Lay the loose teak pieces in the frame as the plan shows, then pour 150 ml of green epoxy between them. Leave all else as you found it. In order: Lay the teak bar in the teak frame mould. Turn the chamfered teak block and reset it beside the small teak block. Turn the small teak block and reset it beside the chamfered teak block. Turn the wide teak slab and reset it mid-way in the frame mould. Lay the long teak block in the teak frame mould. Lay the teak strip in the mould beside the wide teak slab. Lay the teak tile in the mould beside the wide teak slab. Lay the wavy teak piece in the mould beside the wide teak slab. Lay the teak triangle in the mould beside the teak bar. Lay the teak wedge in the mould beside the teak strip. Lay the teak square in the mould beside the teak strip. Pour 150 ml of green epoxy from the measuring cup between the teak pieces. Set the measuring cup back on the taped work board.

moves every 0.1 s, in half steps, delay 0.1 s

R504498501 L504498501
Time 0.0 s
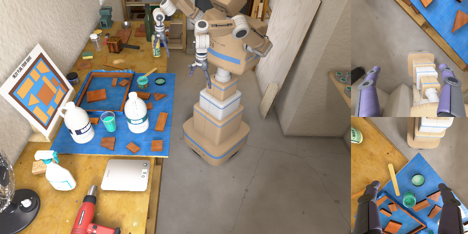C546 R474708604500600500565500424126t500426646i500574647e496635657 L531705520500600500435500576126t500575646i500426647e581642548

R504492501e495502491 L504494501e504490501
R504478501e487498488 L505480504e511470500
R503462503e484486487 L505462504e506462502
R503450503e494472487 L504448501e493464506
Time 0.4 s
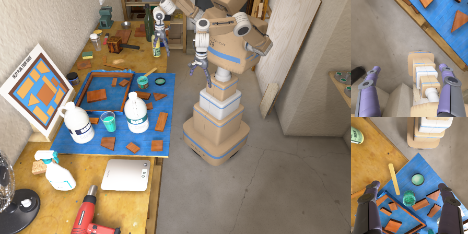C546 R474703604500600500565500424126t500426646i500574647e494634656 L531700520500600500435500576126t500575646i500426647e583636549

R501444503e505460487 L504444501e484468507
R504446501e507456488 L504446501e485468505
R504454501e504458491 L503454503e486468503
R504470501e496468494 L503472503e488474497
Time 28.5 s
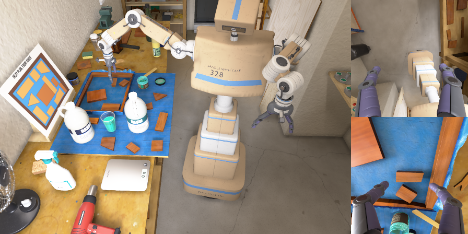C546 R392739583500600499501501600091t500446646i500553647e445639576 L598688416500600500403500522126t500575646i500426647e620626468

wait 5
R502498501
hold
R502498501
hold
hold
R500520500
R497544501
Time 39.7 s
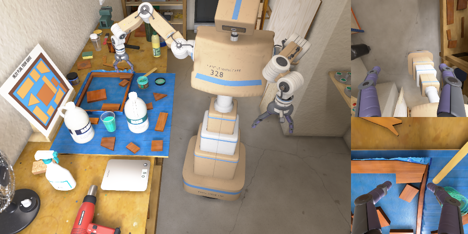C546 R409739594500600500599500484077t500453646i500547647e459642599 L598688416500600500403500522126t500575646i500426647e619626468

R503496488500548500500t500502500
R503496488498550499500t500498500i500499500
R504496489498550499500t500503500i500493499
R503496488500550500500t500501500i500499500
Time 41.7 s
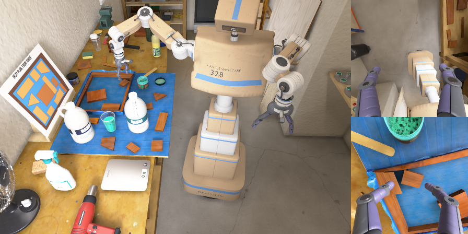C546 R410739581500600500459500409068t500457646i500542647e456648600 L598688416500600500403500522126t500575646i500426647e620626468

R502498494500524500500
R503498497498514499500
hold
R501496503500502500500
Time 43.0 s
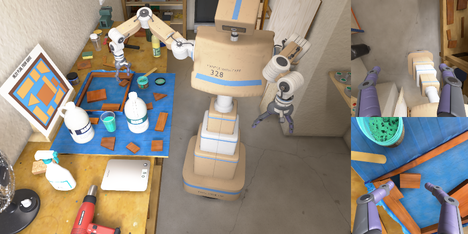C546 R409743579500600500445500416068t500457646i500542647e455651599 L598688416500600500403500522126t500575646i500426647e619626468

R503534499
R504528500
R504522501
R502514501
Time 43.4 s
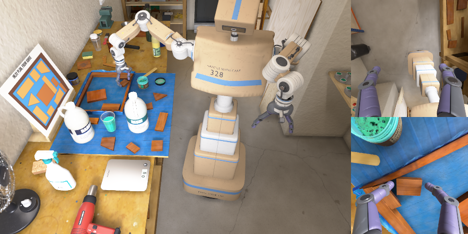C546 R409750578500600500446500416068t500457646i500542647e453654599 L598688416500600500403500522126t500575646i500426647e620626468

R501508503
hold
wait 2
Rt500505500i500495500
hold
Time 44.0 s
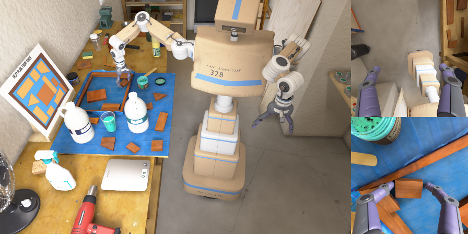C546 R409751578500600500446500416068t500457646i500542647e453655599 L598688416500600500403500522126t500575646i500426647e620626468

Rt500505500i500495500
Rt500505500i500495500
Rt500505500i500495500
Rt500501500i500498500
Rt500506499i500490498
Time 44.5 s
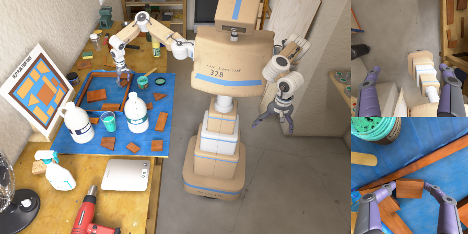C546 R409751578500600500446500416057t500463646i500537647e453655599 L598688416500600500403500522126t500575646i500426647e620626468

Rt500512498i500480496
Rt500516496i500476494
hold
R504492501t500518496i500476494
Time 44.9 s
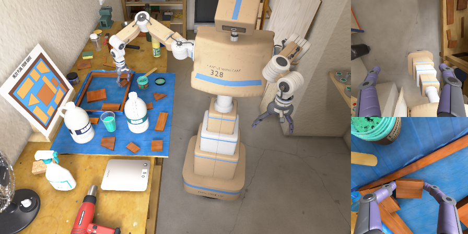C546 R409751578500600500446500416054t500465646i500535646e453655599 L598688416500600500403500522126t500575646i500426647e620626468

R504482501
R504468501
R502456501
R502452501499506502500
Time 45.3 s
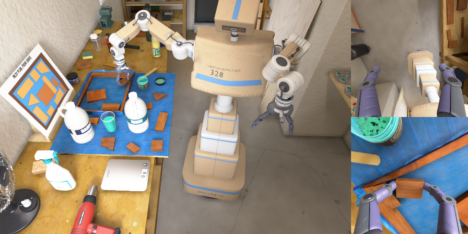C546 R409746578500600500446500416054t500465646i500535646e454652599 L598688416500600500403500522126t500575646i500426647e620626468

R504456501500520500500
R501456503500534500500
R496450505500546500500e504472489
R484454509500552500500e497468480
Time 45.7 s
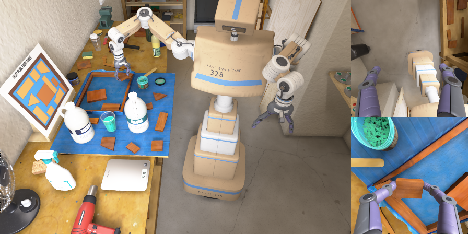C546 R409736579500600500428500431054t500465646i500535646e456647599 L597688416500600500403500522126t500575646i500426647e619626468

R468470515498554499500e484480470
R455486521498554499500e474498468
R451496526500554500500
R454504524502552501500
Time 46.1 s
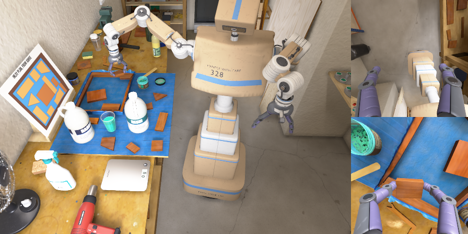C546 R400733582501600500407500464054t500465646i500535646e451646592 L597688416500600500403500522126t500575646i500426647e619626468

R458512524501552503500
R464518520501548503500
R477522514499538502500
R488518508500526500500
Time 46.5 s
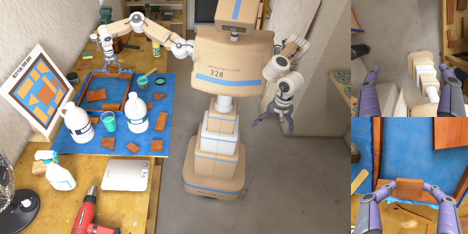C546 R392737586500600500400500498054t500465646i500535646e445652587 L597688416500600500403500522126t500575646i500426647e620626468

R494510504502516501500
R499502502
hold
R503496503499500502500
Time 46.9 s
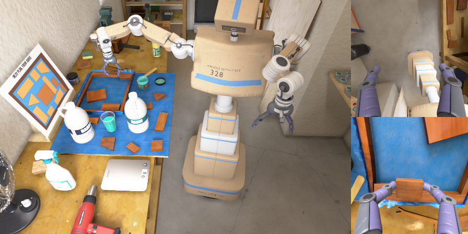C546 R391739587500600500400500505054t500465646i500535646e444654586 L598688416500600500403500522126t500575646i500426647e620626468

hold
R504498501
hold
hold
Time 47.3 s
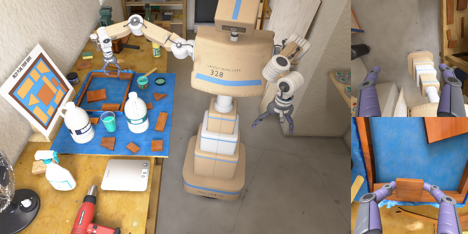C546 R391739587500600500400500505054t500465646i500535646e444654587 L598688416500600500403500522126t500575646i500426647e620626468

hold
R499518502500498500500
R497538501500496500500
R497540501500496500500
R501534503
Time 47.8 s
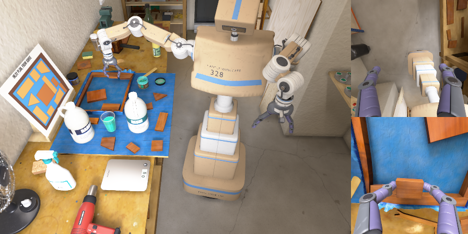C546 R390744587500600500400500504054t500465646i500535646e443658586 L598688416500600500403500522126t500575646i500426647e620626468

R504524501
R504514500
R506508502
R506506502
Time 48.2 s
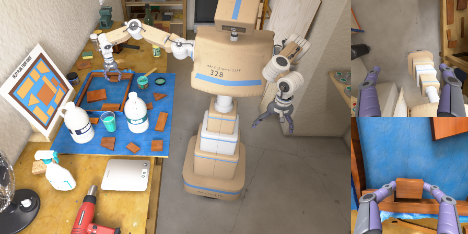C546 R390750587500600500400500503054t500465646i500535646e442660586 L598688416500600500403500522126t500575646i500426647e620626468

R506504502
R504504501
hold
hold
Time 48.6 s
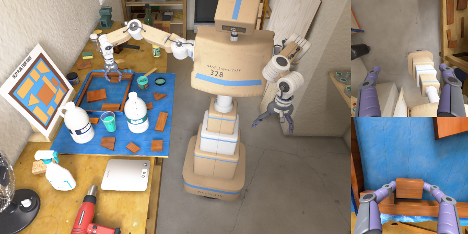C546 R390751587500600500400500503054t500465646i500535646e442661586 L598688416500600500403500522126t500575646i500426647e620626468

hold
Rt500513498i500481497
Rt500504499i500494499
Rt500499500i500501500
Rt500497500i500503500
Rt500496500i500504500
hold
Ri500503500
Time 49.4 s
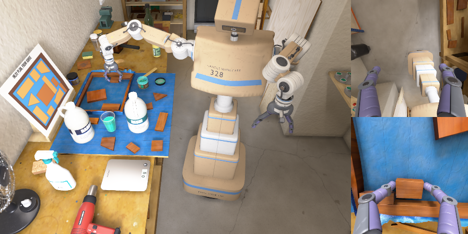C546 R390751587500600500400500503062t500461646i500539646e442661586 L598688416500600500403500522126t500575646i500426647e620626468

Rt500499500
R504494501i500501500
R504486501
R504474500t500499500
R504460500
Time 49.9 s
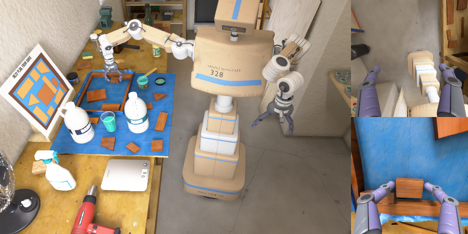C546 R390750587500600500400500503065t500459646i500541646e443659587 L597688416500600500403500522126t500575646i500426647e620626468

R504450501
R504454501
R504464501
R502476501
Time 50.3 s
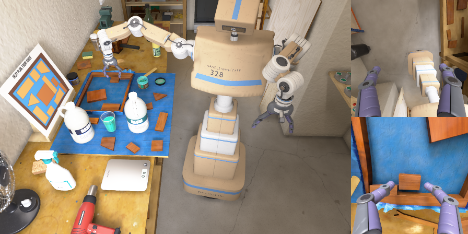C546 R390741587500600500400500503065t500459646i500541646e444655586 L598688416500600500403500522126t500575646i500426647e620626468

R502486501
hold
hold
R504496500500488500500t500494500i500506500
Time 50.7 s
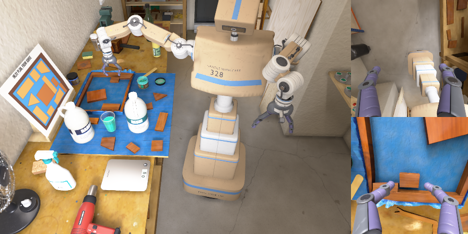C546 R390739587500600500400500503065t500459646i500541646e444654586 L597688416500600500403500522126t500575646i500426647e620626468

R505496493500474500500t500482500i500518500
R504494489500462500500t500479500i500522500
R505494487500454500500t500485500i500517500
R505496487500450500500t500492500
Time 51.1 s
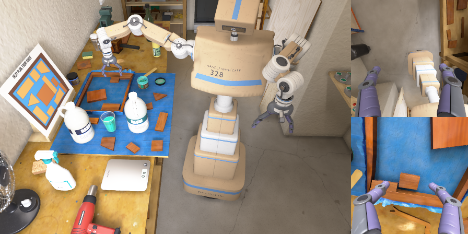C546 R390739585500600500401500487096t500443646i500556647e444653585 L598688416500600500403500522126t500575646i500426647e620626468

R505496487499450502500
R508496486498450499500t500499500
R507496488500452500500
R505496487500452500500
